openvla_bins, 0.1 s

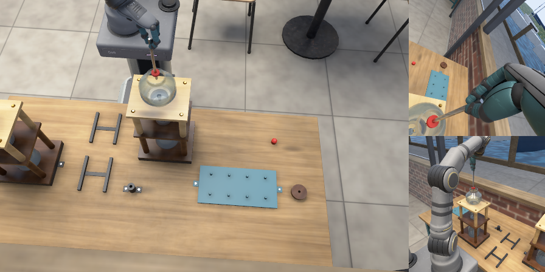R -135 -238 814, 1 47 88, 83 48 -27, 0, tips 11 33 104, 17 43 104, 3 48 106. Base. Camera 1206, 3 -44 -90

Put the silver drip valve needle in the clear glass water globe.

128 132 137 128 128 128 0 128 128 128 128 128 128 128 128 128 128 128 128
